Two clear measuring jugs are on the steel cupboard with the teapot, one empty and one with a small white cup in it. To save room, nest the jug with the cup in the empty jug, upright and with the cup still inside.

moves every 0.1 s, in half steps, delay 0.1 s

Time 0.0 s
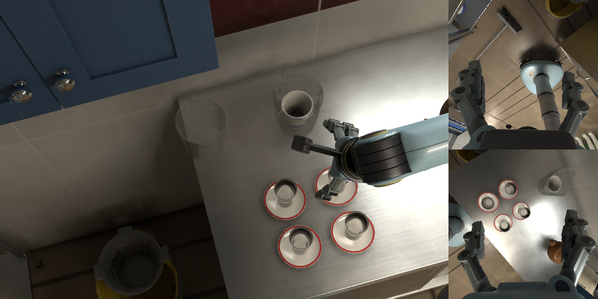C566 R531759357476590536525470592104e623706349 L391818256501600500552500586104e455786217

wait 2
R492498505497498503500
R480498518493496506500
R466496532490494509500
R457496546486492514500
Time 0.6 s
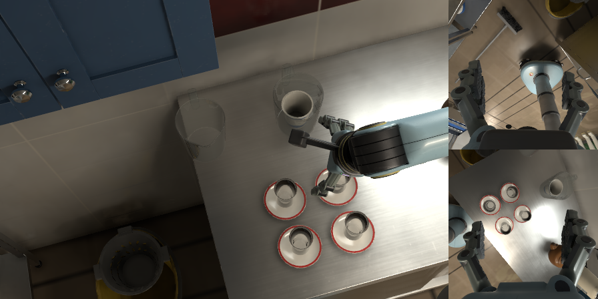C566 R527759360471591531524475594104e622709351 L391818256501600500552500586104e455786217

R452498559483492517500
R450504577481492521500
R451510595485492524500 L502498501
R457520610485494529500
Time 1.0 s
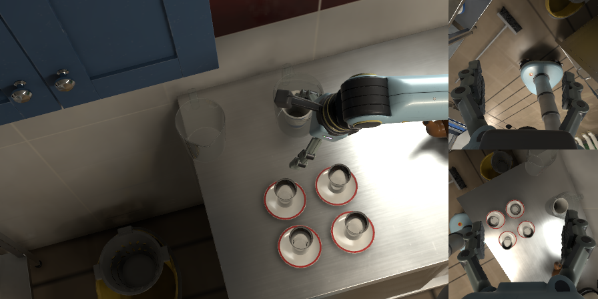C566 R517760376457589517520491598104e620720357 L391818256501600500552500586104e455786217

R468534625487498529500e488584527
R483552635489502528500e485578518
R500572637495506526500e484582513
R516590634498510523500e486586508
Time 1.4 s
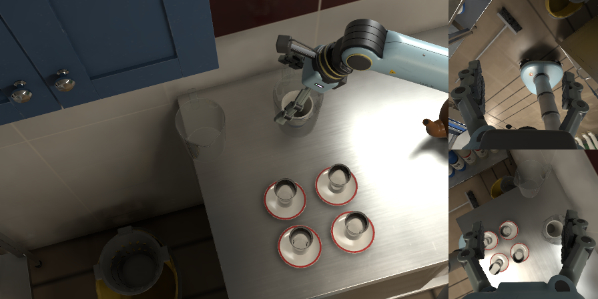C566 R513771403440579508520504598104e617739361 L391818256501600500552500586104e455787218

R533602628500514517500
R547610614501516513500
R556614596503516510500
R559606576502514505500
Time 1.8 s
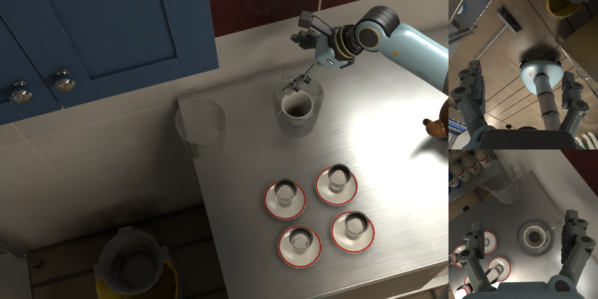C566 R522794427432572513528508596104e615755361 L391818257501600500552500586104e455787218

R555594557504512501500
R545574538504510500500
R532548523503508497500
R515522510
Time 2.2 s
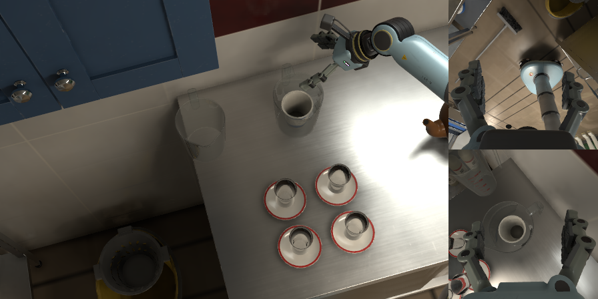C566 R532810436433572519534507594104e614763359 L391818257501600500552500586104e455787217

R506506502
hold
hold
hold
